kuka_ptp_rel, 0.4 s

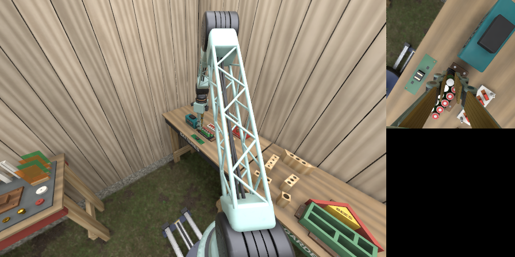R joints 33 47 93 0 40 -59, 742 -454 66, 0 0 -100, 44 -90 0, 20. Torso joints 156. Base. Camera 49 157 740, 63 -49 -60, -61 -79 0

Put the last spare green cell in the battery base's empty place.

PTP_REL {A1 0.00, A2 0.51, A3 0.14, A4 0.00, A5 -0.66, A6 0.00}
GRIP(0.0)
